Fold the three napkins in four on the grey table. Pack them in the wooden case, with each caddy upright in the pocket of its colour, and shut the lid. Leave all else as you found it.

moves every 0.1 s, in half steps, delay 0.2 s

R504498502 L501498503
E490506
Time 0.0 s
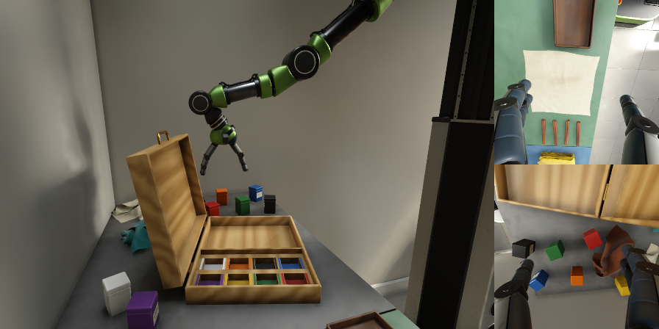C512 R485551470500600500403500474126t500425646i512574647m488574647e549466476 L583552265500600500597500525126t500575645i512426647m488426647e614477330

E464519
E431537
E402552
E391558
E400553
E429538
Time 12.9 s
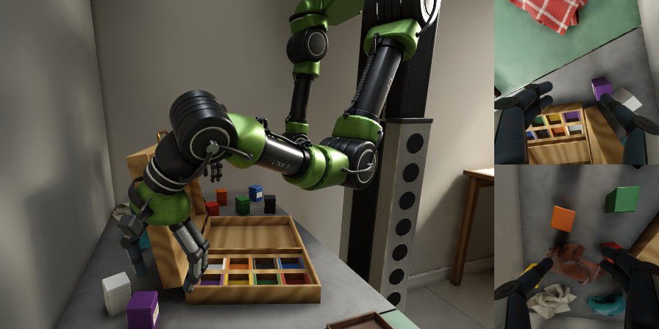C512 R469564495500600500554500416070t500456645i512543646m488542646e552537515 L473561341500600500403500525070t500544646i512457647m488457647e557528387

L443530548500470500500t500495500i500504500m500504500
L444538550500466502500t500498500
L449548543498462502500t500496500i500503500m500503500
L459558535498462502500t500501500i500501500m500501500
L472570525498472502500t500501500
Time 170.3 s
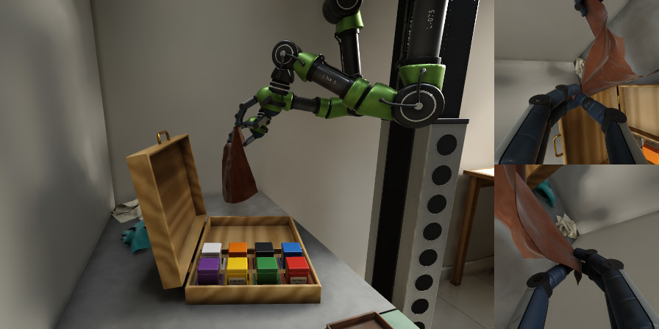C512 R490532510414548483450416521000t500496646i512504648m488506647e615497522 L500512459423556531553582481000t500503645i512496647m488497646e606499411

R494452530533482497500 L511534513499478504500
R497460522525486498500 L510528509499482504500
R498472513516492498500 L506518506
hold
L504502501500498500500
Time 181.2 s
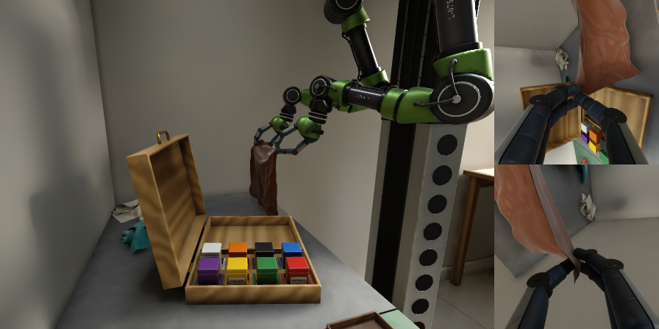C512 R517537523420560493440420495000t500496646i512504648m488506647e636489520 L532535465422560514559580489000t500503645i512496647m488497646e619496393

R455536488501500496500 L454536489
R452532485501500496500 L451534488
R452532485 L452532485501500497500
R452532485501500496500 L452532485501500496500
R453534487501500496500 L455534486
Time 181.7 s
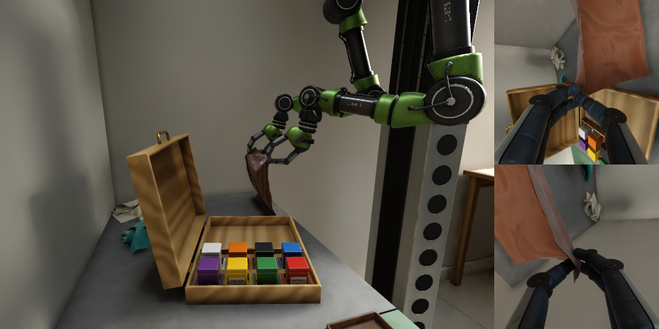C512 R509545521422562493438422495000t500496646i512504648m488506647e628493522 L523543464423562514561578489000t500503645i512496647m488497646e619497398

R454534489501500496500 L455536488498500494500
R456536490500500494500 L456536490498500494500
R456538490500500494500 L456538490498500494500
R459540491500500494500 L456538490498500494500
R457540492502500493500 L457540492500500494500
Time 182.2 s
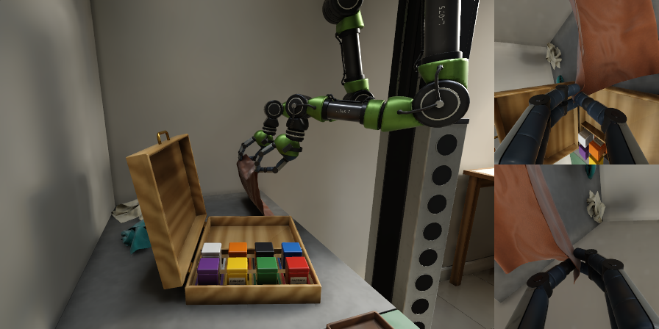C512 R500551519424564493436423494000t500496646i512504648m488506647e618496523 L515549461425565514563576488000t500503645i512496647m488497646e615498404

R459538491 L457538492
R457538492502500495500 L457538492501500496500
R457538492501500496500 L459538491498500494500
R457538492500500494500 L457538492
R457538492 L459538491498500494500
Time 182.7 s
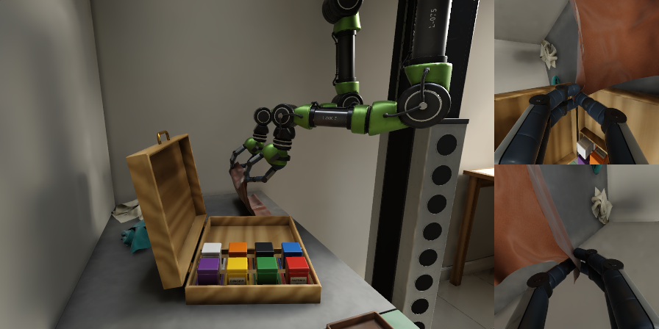C512 R492559517426567494433426494000t500496646i512504648m488506647e606498523 L506557460427567514566574488000t500503645i512496647m488497646e609499410

R459536493500500494500 L459538491
R466532493 L464532494501500496500
R473524495501500496500 L473526495
R484516497 L482514498
L493506498499500498500
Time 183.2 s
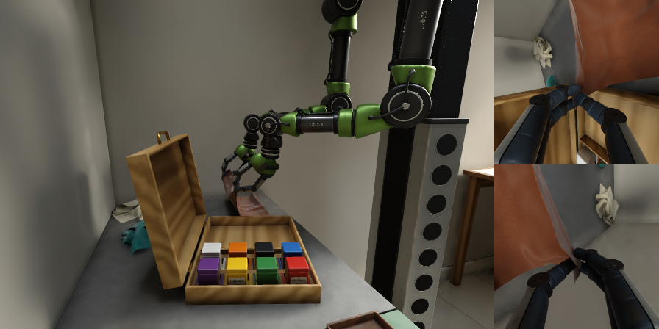C512 R483567516429570494430429494000t500496646i512504648m488506647e595499523 L498565459430570513569572487000t500503645i512496647m488497646e601499414

hold
R500498500 L502500499
hold
hold
hold
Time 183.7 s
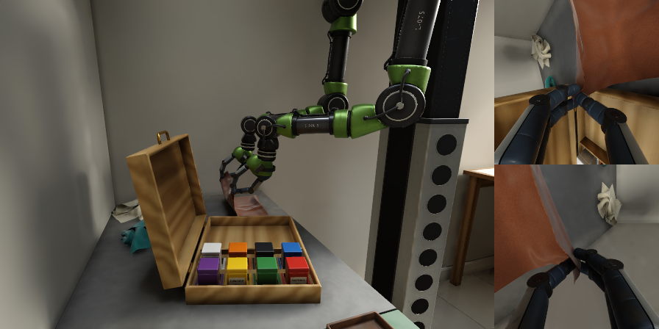C512 R481569516430571494429429494000t500496646i512504648m488506647e592499522 L496567458431571513570571487000t500503645i512496647m488497646e598499415

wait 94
R502498499 L502498499
R499492498 L497492499
R495486498 L495486498
R487478498501500502500 L487478498501498502500
R480472499 L482472498
R476468498 L476468498
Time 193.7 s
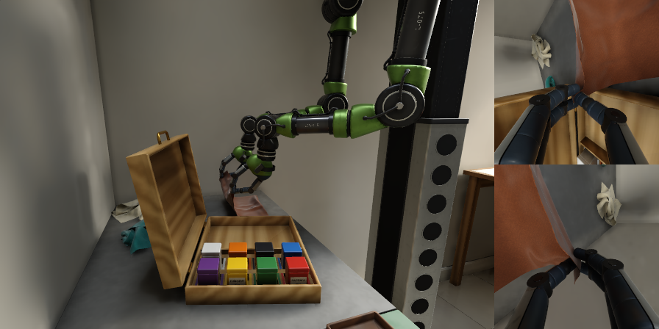C512 R480568516430571494429429494000t500496646i512504648m488506647e592499522 L495566458431571513570571487000t500503645i512496647m488497646e598499416

R471468497499500503500 L471468497499500503500
R468474499 L468474499
R463480498 L463480498499500503500
R461488499501500502500 L461488499501500502500
R461494499 L461494499
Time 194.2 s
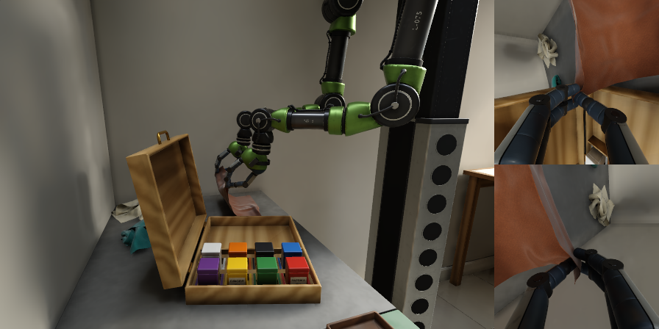C512 R475563515429570494430428494000t500496646i512504648m488506647e588499522 L490561458430570512569571487000t500503645i512496647m488497646e595498417

R470506500 L470506500
R483518500499500498500 L485520499499500498500
R498528501 L498530501
R510534503 L509534501
R514530504 L514532504
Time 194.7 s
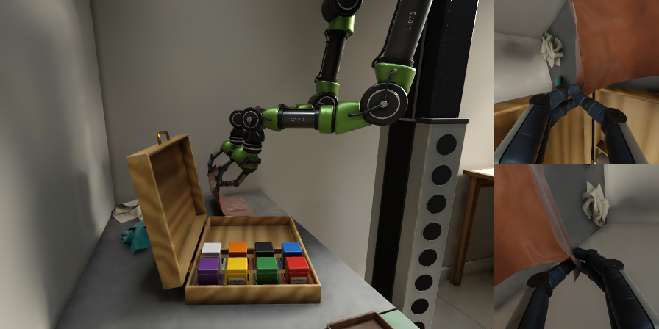C512 R468563516428570494431428494000t500496646i512504648m488506647e582498522 L483561458429570513569572488000t500503645i512496647m488497646e589498419

R514526504502500499500 L514524504
L511516502
R506508500 L506508500
hold
hold
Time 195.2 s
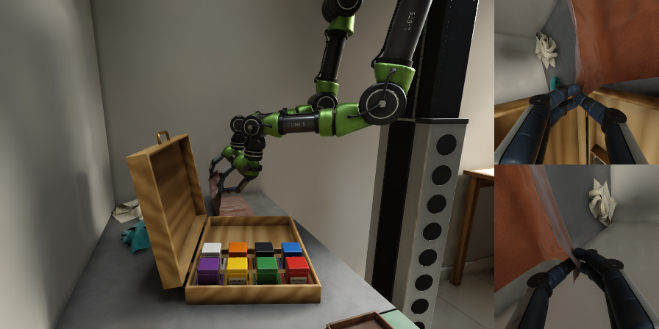C512 R470569516429570494430429494000t500496646i512504648m488506647e581498522 L485566459430570512569571487000t500503645i512496647m488497646e589498419

hold
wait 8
R507500502499502498500 L508500504501498497500
R515504505 L515504505
R523508511499502496500 L526508512501498496500
R531512515501502496500 L535512515500498494500
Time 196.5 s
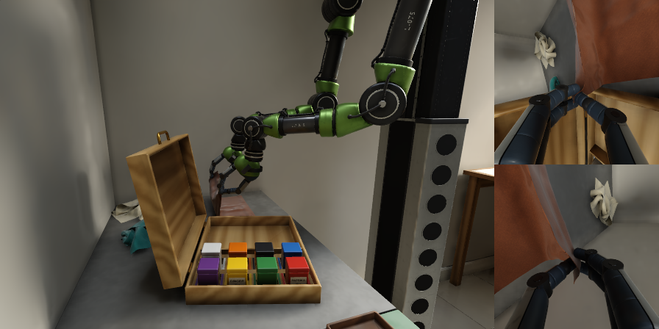C512 R470569516429570494430429494000t500496646i512504648m488506647e582498522 L485567459430570512569571487000t500503645i512496647m488497646e589498419

R536516517500502494500 L540516518
R536520517500502494500 L543518519500498494500
R536522517500502494500 L540522518500496494500
R535524515500502494500 L540524516500496494500
R533526514502502493500 L538528516500496494500
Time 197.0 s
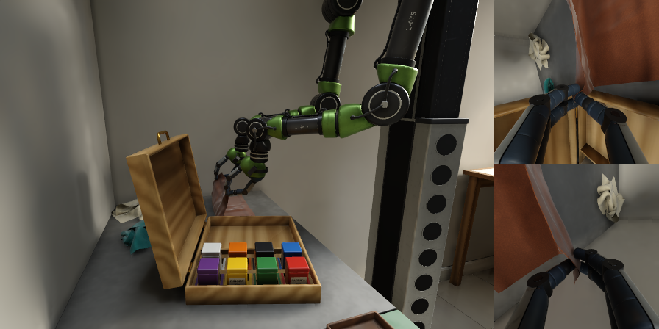C512 R475572519432573495427431495000t500496646i512504648m488506647e585498522 L491569462432573512572569488000t500503645i512496647m488497646e592498419

R533526514502502493500 L537528514500498494500
R531528515502502493500 L537530514499498492500
R530528513 L536532513499498492500
R530530513500502494500 L534534513500496494500
R532530512500502494500 L534534513500496494500t500484491
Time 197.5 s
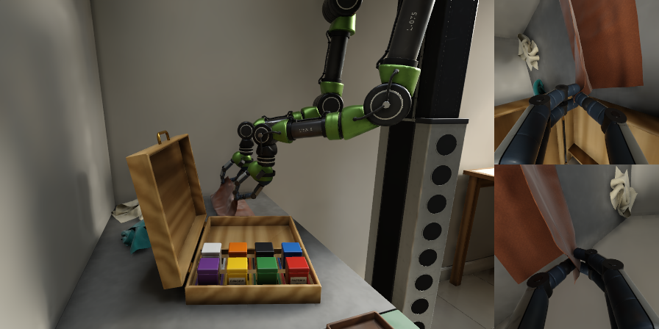C512 R482577522435576496424435496000t500496646i512504648m488506647e587499523 L498575465435576510575565490000t500503645i512496647m488497646e593498419

R532530512502502493500 L533534514500496494500
R532530512502502493500 L532534512499496492500
R529528511502504493500 L532536512499496492500
R529530511500504494500 L529536511499496492500
R527532510500502494500 L527538511500496494500
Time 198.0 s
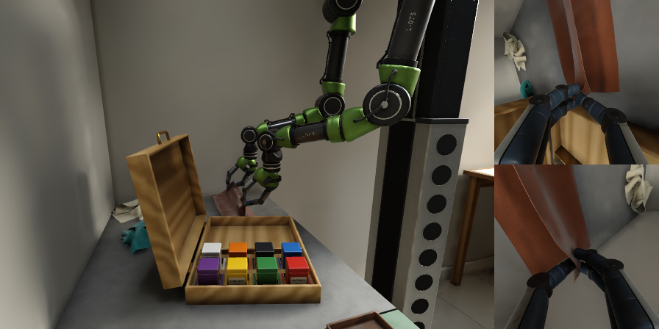C512 R487583524438579497422438496000t500496646i512504648m488506647e589499523 L505582467439579508578562491000t500503645i512496647m488497646e593498420

R525532510500502494500 L525538510500496494500
R520528508500500494500 L519534506500498494500
R515522505 L514528504
R510514503501500496500 L509518501
L506510500499500498500
